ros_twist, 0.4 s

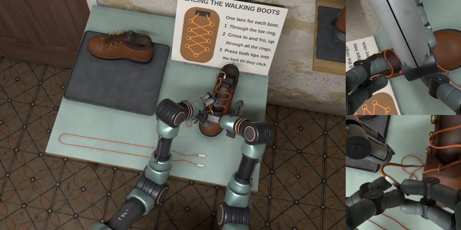R 645 19 922, 32 63 -71, 33 -77 -54, 0, tips 0 -7 129, 12 6 131, -12 3 130. L 661 41 951, 53 -44 -72, -66 31 -68, 36, tips 0 27 145, 12 -26 147, -12 -26 146. Base. Camera 150 20 2144, 35 11 -93, 31 -95 1

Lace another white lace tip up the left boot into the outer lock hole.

right_twist: {linear: {x: 0.000, y: 0.000, z: 0.000}, angular: {x: 0.00, y: 0.00, z: 0.00}}
right_gripper: {position: 0.000}
right_thumb: {thumb_x: 0.000, thumb_y: 0.000, thumb_z: 0.000}
right_index: {index_x: 0.000, index_y: 0.000, index_z: 0.000}
right_middle: {middle_x: 0.000, middle_y: 0.000, middle_z: 0.000}
left_twist: {linear: {x: 0.000, y: 0.001, z: 0.000}, angular: {x: 0.01, y: -0.02, z: 0.00}}
left_gripper: {position: 0.031}
left_thumb: {thumb_x: 0.000, thumb_y: -0.011, thumb_z: -0.001}
left_index: {index_x: 0.000, index_y: 0.010, index_z: 0.000}
left_middle: {middle_x: 0.000, middle_y: 0.007, middle_z: -0.001}
cmd_vel: {linear: {x: 0.000, y: 0.000}, angular: {z: 0.000}}
